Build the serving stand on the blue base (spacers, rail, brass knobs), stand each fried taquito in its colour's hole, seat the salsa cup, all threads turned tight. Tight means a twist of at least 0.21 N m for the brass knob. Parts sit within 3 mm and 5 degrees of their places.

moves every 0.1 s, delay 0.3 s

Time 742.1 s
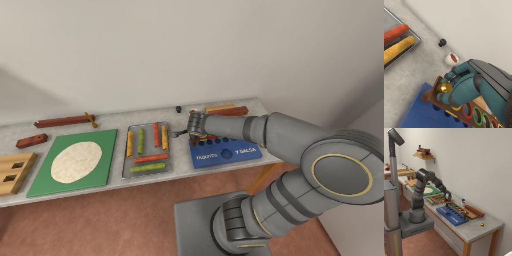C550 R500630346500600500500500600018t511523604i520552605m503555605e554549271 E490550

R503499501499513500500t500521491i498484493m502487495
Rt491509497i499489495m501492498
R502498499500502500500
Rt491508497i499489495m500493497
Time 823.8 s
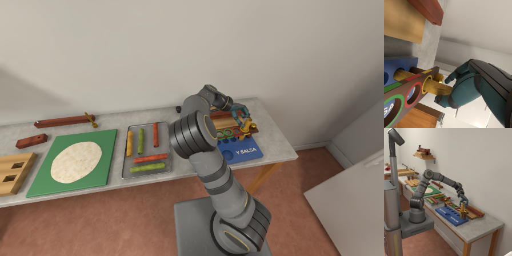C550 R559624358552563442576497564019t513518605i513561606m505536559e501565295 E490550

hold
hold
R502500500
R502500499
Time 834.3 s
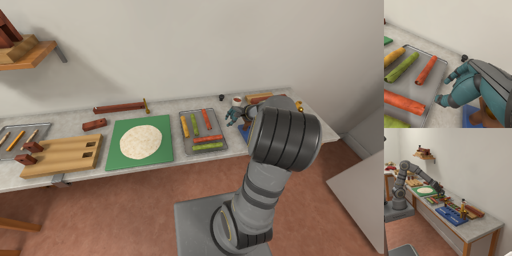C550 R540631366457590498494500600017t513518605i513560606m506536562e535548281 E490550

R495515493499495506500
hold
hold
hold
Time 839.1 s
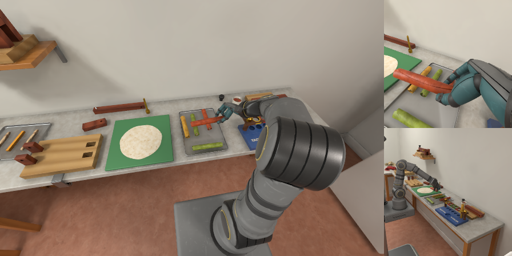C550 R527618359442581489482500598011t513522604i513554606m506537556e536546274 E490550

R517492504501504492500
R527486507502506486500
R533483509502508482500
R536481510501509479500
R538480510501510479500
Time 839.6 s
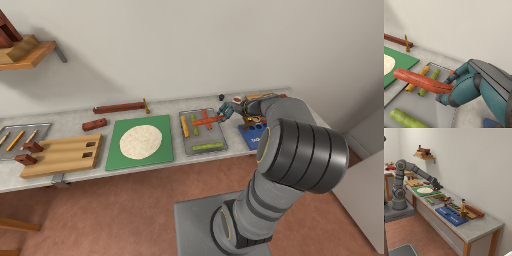C550 R530617359446583491484500599011t513522605i513554606m506537556e536546272 E490550

R538480511501510479500
R538481511500510479500
R537481511499510478500
R537481511498510478500
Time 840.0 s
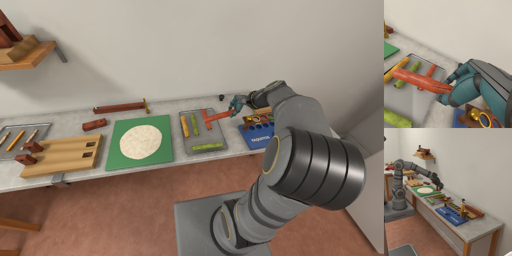C550 R543611363466594497494501600011t513522605i513554606m506537556e537546268 E490550

R538481512498510479500
R538482512497510479500
R538483512497510479500
R537484512496509479500
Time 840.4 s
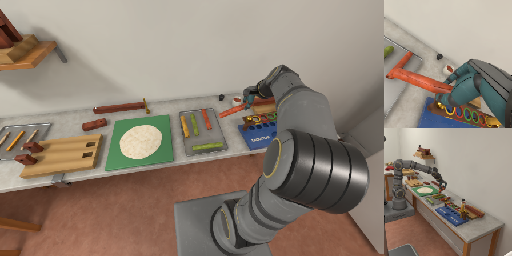C550 R557604367492600500507501600011t513522605i513554606m506537556e537545267 E490550

R537486512495509479500
R538488512495509479500
R538492512494510479500
R538496512494510479500
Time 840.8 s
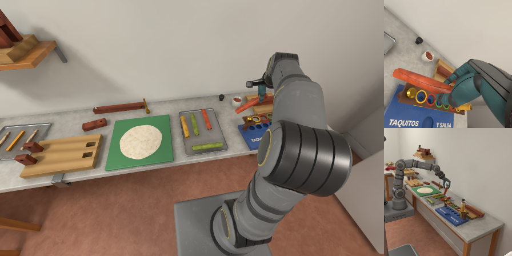C550 R571598371517598495520501598011t513522605i513554606m506537556e536546273 E490550

R538500513493510480500
R538502513492509480500e492515537
R538502512491510480500
R538502513491509480500
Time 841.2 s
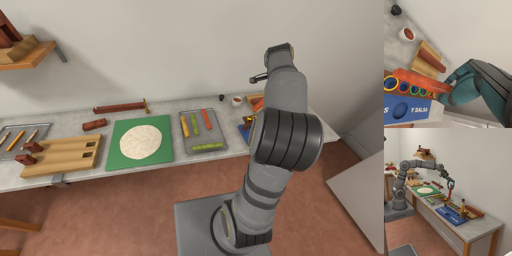C550 R586595375540590485532502595011t513522605i513554606m506537556e535548282 E490550

R538504513491510481500
R539506512491509482500
R532507510492508484500
R525506508493506488500
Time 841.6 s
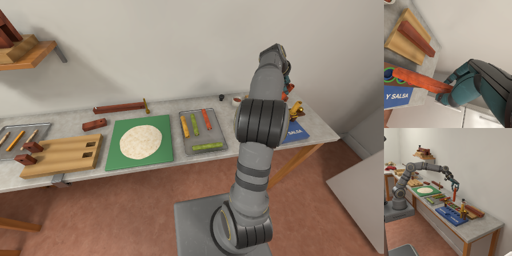C550 R600595379558576470543502590011t513522605i513554606m506537556e532555296 E490550

R514504505496503493500
R507502502498501497500
hold
hold
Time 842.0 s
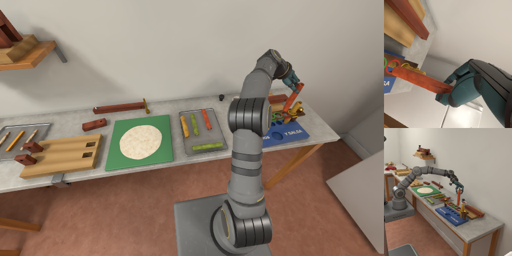C550 R612596382568559456553502585011t513522605i513554606m506537556e534565309 E490550

hold
hold
hold
R500499500
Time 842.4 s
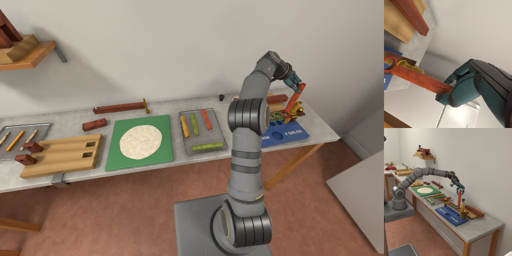C550 R614597382569557455554502584011t513522605i513554606m506537556e534566311 E490550

R500499499
hold
hold
hold
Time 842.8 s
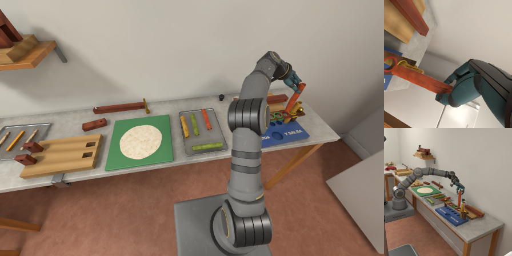C550 R614597382569557455554502584011t513522605i513554606m506537556e534566310 E490550

R502502501501500500500
R503505501501500501500
R505510501502500502500
R505513502502500502500
R504510501
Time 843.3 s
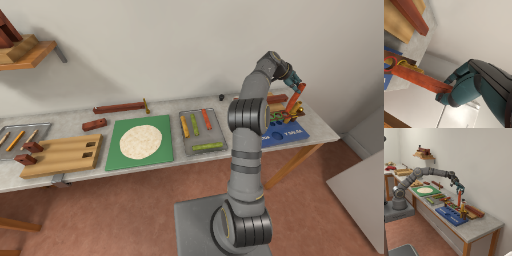C550 R614597382569557455554502584011t513522605i513554606m506537556e534566310 E490550

R502505501501500501500
hold
hold
hold
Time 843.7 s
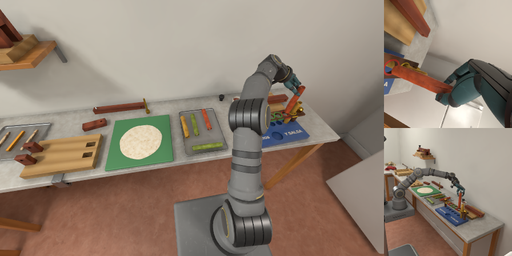C550 R616601383568559456554501584011t513522605i513554606m506537556e535567311 E490550

R499504500
R499511500
R499524501500500499500
R500535501
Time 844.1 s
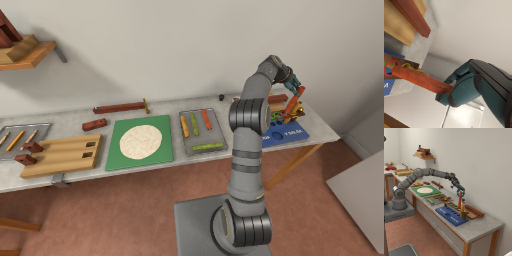C550 R616601383567560456554501584011t513522605i513554606m506537556e535567311 E490550

R500539500
R500536500
R500527500
R500520500
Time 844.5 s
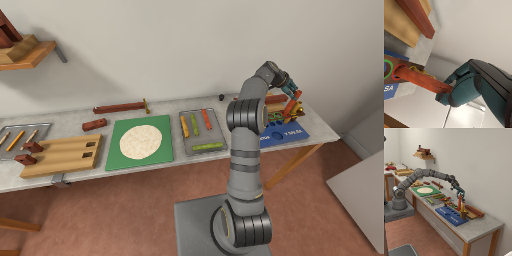C550 R616609383568559456554500584011t513522605i513554606m506537556e534568312 E490550

R500514500
R500512500
R500509500
R500506500
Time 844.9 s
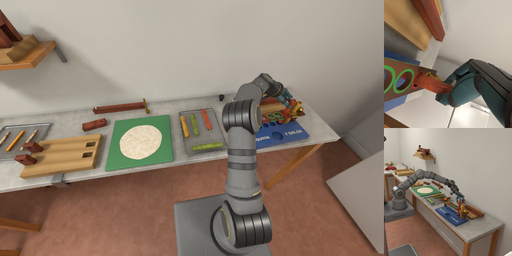C550 R616620383568559456554500584011t513522605i513554606m506537556e532572315 E490550

R500503500
Rt500504499i501496499m500500501
R500501500t500501500i500499500m500500501
Rt500499500i500501500m500500499
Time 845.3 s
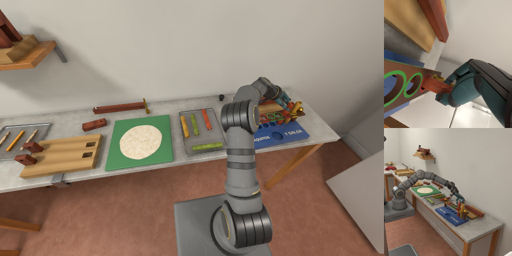C550 R616623383568559456554500584011t513522605i513554606m506537556e532573316 E490550

Ri500501500m500500499
Rt501498500i500502500
Rt501497500i500502500
Rt500495500i500506500m500500501
Rt500497500m500500504
Rt500499500m500500505
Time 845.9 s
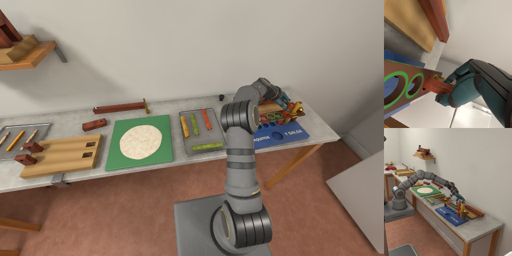C550 R616624383568559456554500584014t512520605i513556606m506537556e532573316 E490550

Rt500501500
Rm499500503
Ri500499500
hold
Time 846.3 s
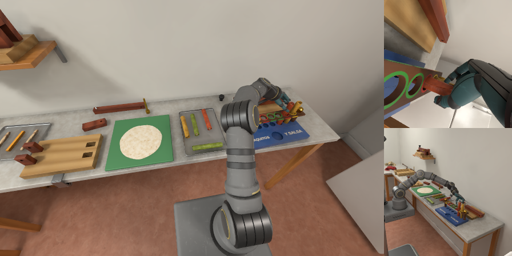C550 R616624383568559456554500584020t513516605i513561606m506536559e532573316 E490550

Ri500499499
hold
hold
R500495500
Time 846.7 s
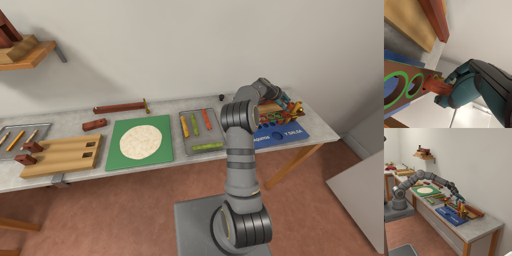C550 R616624383568559456554500584019t513517605i513561606m505536562e532573316 E490550

R500489500
R500478500
R498470500500500501500t500501500
R489466499502502503500t500505499i500497500m500500499
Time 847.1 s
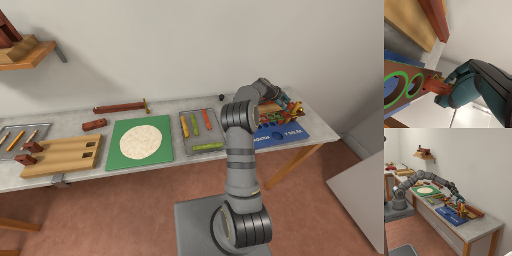C550 R616624383568559456554500584019t513517605i513561605m505536562e532573316 E490550

R478469497504505506500t500501500i500499500m501500500
R462483496507507510500t500503500i500498500
R450497494510509513500t500499500i500501500m500500501
R443508493511511514500t500499500
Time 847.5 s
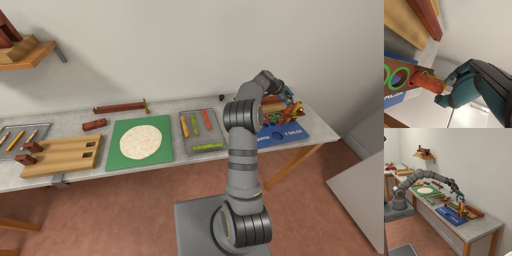C550 R614614383567560456554500584017t513519604i513560605m505536562e532569313 E490550

R441511492512512515500
R442512493512511514500
R443511492513511514500
R443510492514511514500i499500500
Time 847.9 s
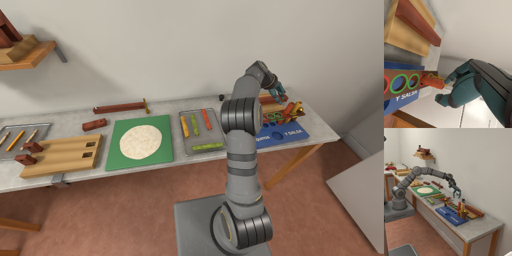C550 R598611381553574458563500578016t513520604i513560605m505536563e528564307 E490550

R444510492514512514500
R445510492514512513500
R446511492515511512500
R447512491515511511500
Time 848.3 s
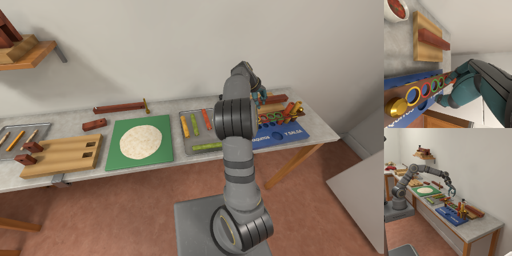C550 R576616378534588465573499569017t513519604i513560605m505536563e523559300 E490550

R448514491516511511500
R450514491516511510500
R451514491516511510500
R453513491517511509500
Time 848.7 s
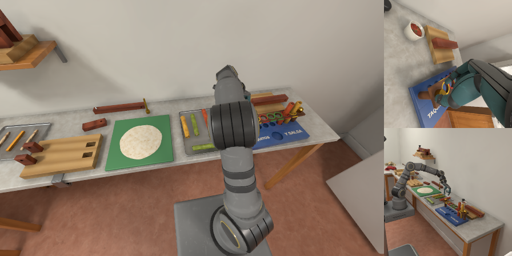C550 R556620375515597479582499558017t513519604i512560605m505536563e519554293 E490550

R454513490517511509500
R455511490517511508500
R457511489517511508500
R459510489518512507500
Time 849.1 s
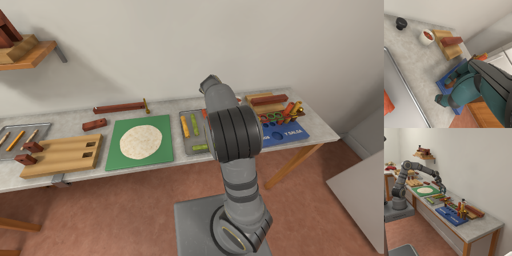C550 R537626373502600498589499546017t513519604i512560605m505536563e517552285 E490550

R461511489518512506500
R462516488518511506500
R465522488518510505500
R473524490514508504500
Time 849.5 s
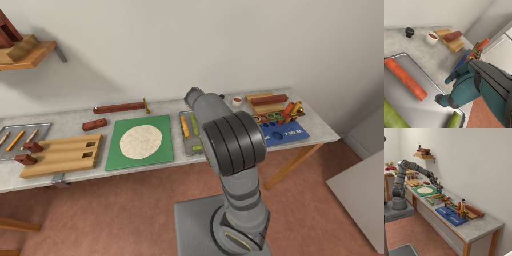C550 R521630369494598521594499533017t513519604i512560605m505536563e515550280 E490550

R482521493510506502500
R491513497505504502500
hold
hold
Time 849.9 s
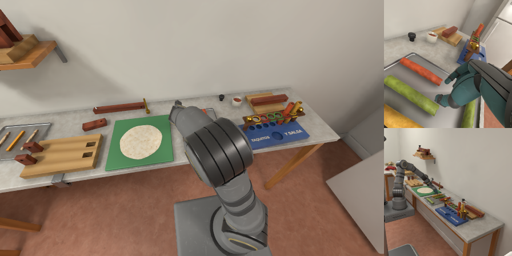C550 R508636366492590542598499521017t513519604i512560605m505536563e509552277 E490550

R501500501500500500500
hold
hold
hold
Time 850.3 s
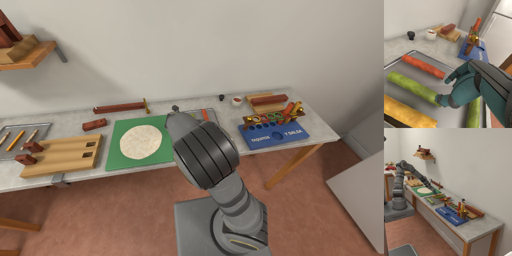C550 R506640365492588546599500517017t513519604i512560605m505536563e505553277 E490550

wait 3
R501500501
hold
hold
R501505502
R501510504
R500518507500499500500
R499522509
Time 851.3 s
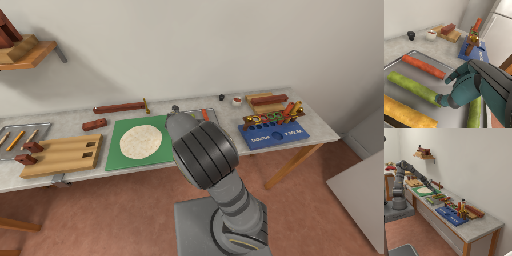C550 R506640365492588546598500517017t513519604i512560605m505536563e505554277 E490550

R499523509
R499521509
R500516506
R500510505
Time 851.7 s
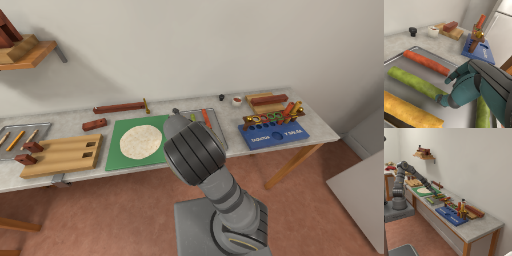C550 R505646368492588546598500518017t513519604i512560605m505536563e501557279 E490550

hold
hold
R501500500
Rt500505500i500496500
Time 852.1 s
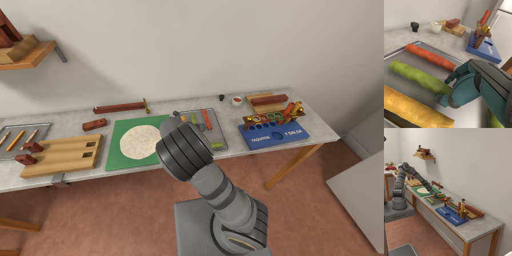C550 R505652370492588546598500518017t513519604i512560605m505536563e497561283 E490550

hold
Ri500496500
Rt500504500i500496500
Rt500502500i500498500m500500499
Rt500504499i501496499m500500498
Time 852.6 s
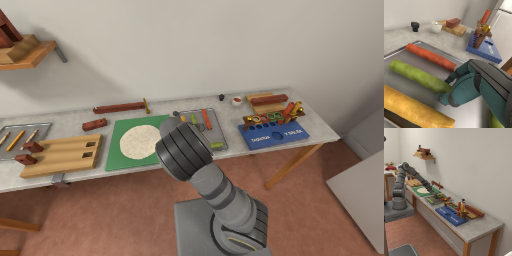C550 R505652370492588546598500518012t513522604i513558605m505536563e496561283 E490550

R501498501m500500497
R501495501t500506499i501494499m500500497
R501488501m500500497
R500479501
R500470502m500500498
R500461503
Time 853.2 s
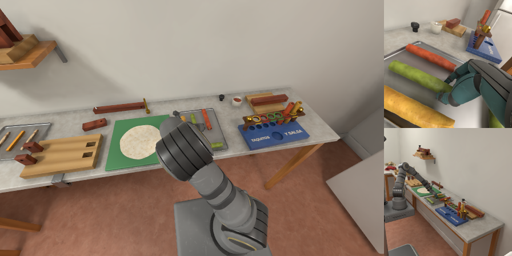C550 R505651370492588546598500518010t513524604i513556605m505536560e497561283 E490550

R500455504
R500451505
R500452506
R500456505
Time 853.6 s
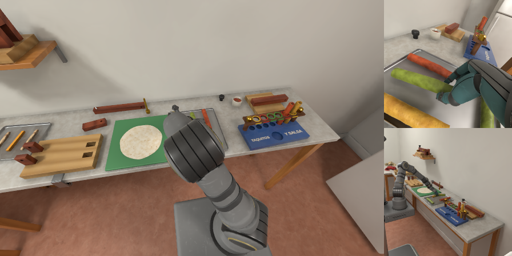C550 R505642370492588546598500518010t512524605i513556605m505536557e502556280 E490550

R500466504
R500476503
R500486502
hold
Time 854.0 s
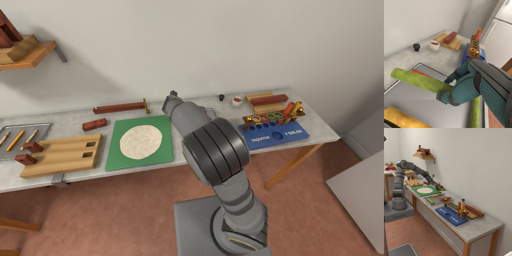C550 R505625372492588546598500518010t512524605i513556605m505536557e510552277 E490550

Rt502505499i500495499
R501500501
hold
hold
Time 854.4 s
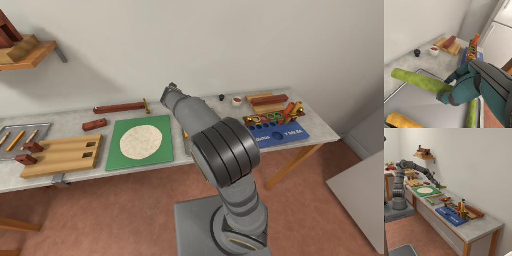C550 R504618373492588546598500518010t512524605i513556605m505536557e512551276 E490550

R510497501496498499500
R520494502492496499500
R533490504487494497500
R540488505483492496500
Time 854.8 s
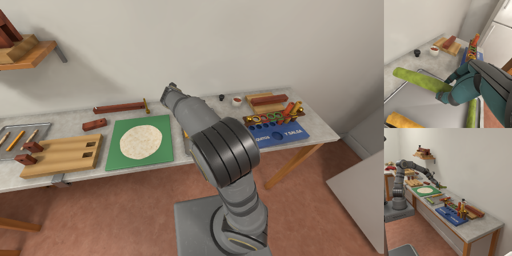C550 R504618373492588546598500518010t514524605i512556605m505536557e512551276 E490550

R545486506481491495500
R546486506480490495500
R546486506481490494500
R546486506481490493500t500505499
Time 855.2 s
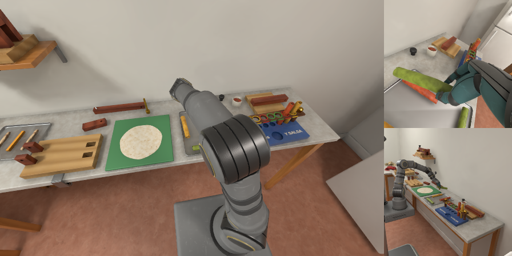C550 R514616373492594533597499525010t514524605i512556605m505536557e516550278 E490550

R546486506482491492500
R546487506482491492500
R545487505482491491500
R545487505482490491500
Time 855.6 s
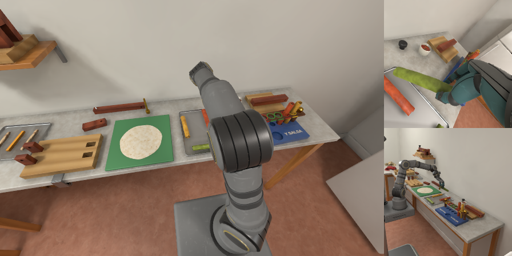C550 R530611375497600509593500536010t514524605i512556605m505536557e518550282 E490550

R545487505482490490500
R545488505482490490500
R544488505483491489500
R544488505484491489500
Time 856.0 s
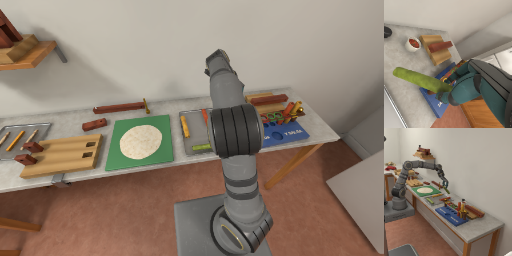C550 R547606376508599486588499547010t514524605i512556605m505536557e519553289 E490550

R544488505484490488500
R545488504484490488500t499505499
R545489504484490487500
R544490504485491487500
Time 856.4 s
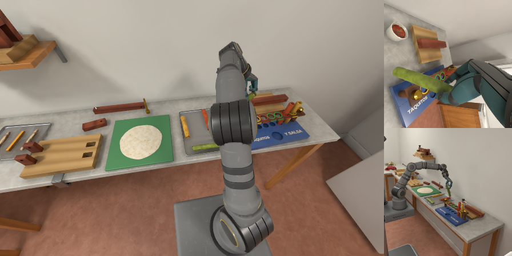C550 R564601377523592467582500557010t514524605i512556605m505536557e521557298 E490550

R544493504485491486500
R544495504486491486500
R544499504486490485500
R543502503487490486500
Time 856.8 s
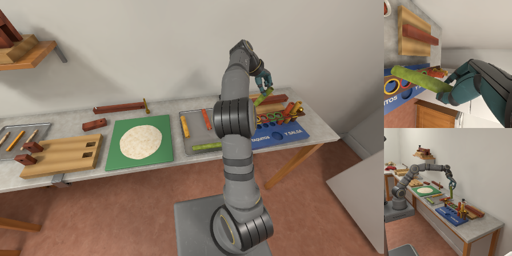C550 R580597378541579454575500567010t513524605i512556605m505536557e524562304 E490550

R536505503489492488500
R528506502492494490500
R516504501496496494500
R507502500498498497500
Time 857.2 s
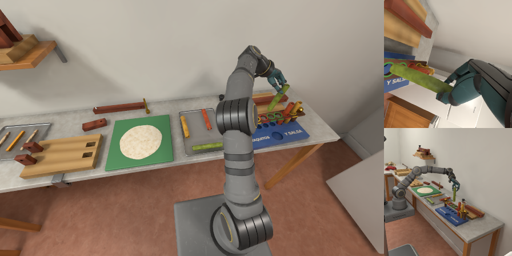C550 R597596379560561447566500575010t513524605i512556605m505536557e527565309 E490550

R502500500
hold
hold
R501502501
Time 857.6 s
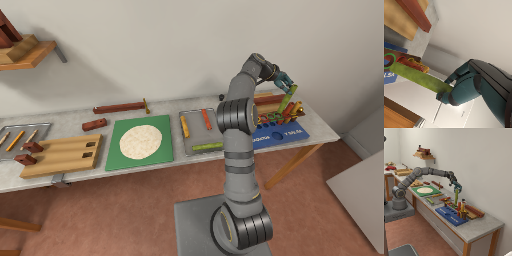C550 R604597380568551447562500579010t513524605i512556605m505536557e527567311 E490550

R502505501
R504510502500500499500
R505513502
R504510502
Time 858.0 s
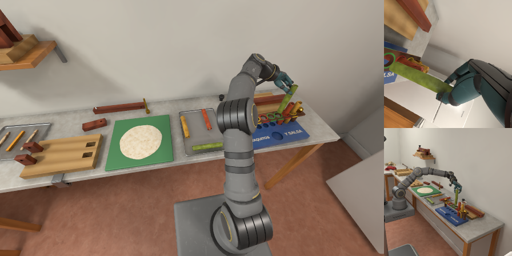C550 R605597380568551447562500579010t513524605i512556605m505536557e528567311 E490550

hold
hold
hold
hold
